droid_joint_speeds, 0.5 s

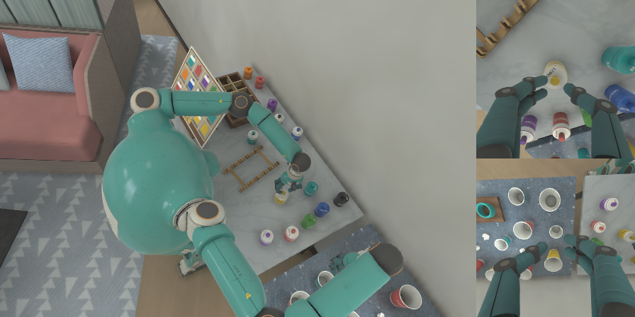R joints 88 115 -68 97 110 -99 -85, 334 -542 1109, -1 0 -100, 0 100 0, 25, tips 0 -21 145, 12 20 147, -12 20 147. L joints 112 2 -99 56 -69 71 43, 446 -166 885, 1 1 -100, 88 -48 0, 25, tips 0 21 145, 12 -20 147, -12 -20 147. Torso joints 472. Base. Camera -72 -479 1970, 32 42 -85, 87 -48 9

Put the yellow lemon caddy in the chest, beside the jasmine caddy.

[0.00, 0.00, 0.00, 0.00, 0.00, 0.00, 0.00, 0.81, 0.000, 0.000, 0.000, 0.000, 0.000, 0.000, 0.000, 0.000, 0.000, -0.09, -0.07, -0.04, -0.09, -0.04, -0.05, -0.05, 0.90, 0.000, -0.014, 0.000, 0.000, 0.014, 0.001, 0.000, 0.015, 0.000, 0.000, 0.000, 0.000, 0.000]
